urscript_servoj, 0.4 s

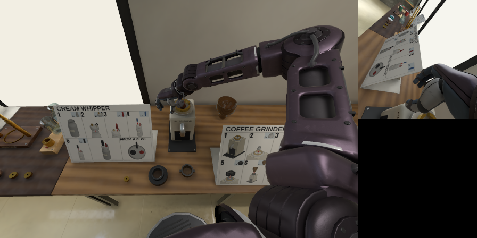R joints 109 48 -129 106 82 -27 22, 518 -134 278, 0 1 -100, 75 66 1, 36, tips 13 15 105, 20 64 105, 5 64 105, -8 34 55, -18 32 50. Torso joints 747. Base. Head -22 51. Camera 122 -31 722, 58 -23 -78, -37 -93 0
servoj([1.8992, 0.8344, -2.2549, 1.8510, 1.4276, -0.4651, 0.3805])
rq_move(141)
set_thumb([0.013, 0.015, 0.105])
set_index([0.020, 0.064, 0.105])
set_middle([0.005, 0.064, 0.105])
set_ring([-0.008, 0.034, 0.055])
set_little([-0.018, 0.032, 0.050])
set_torso([0.747])
set_base([0.000, 0.000, 0.0000])
set_head([-0.3813, 0.8940])

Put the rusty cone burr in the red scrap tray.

servoj([1.8621, 0.9346, -2.1269, 1.8306, 1.2422, -0.6585, 0.6922])
set_index([0.020, 0.063, 0.105])
set_middle([0.005, 0.065, 0.105])
set_little([-0.017, 0.032, 0.050])
set_torso([0.748])
set_base([0.000, 0.000, 0.0004])
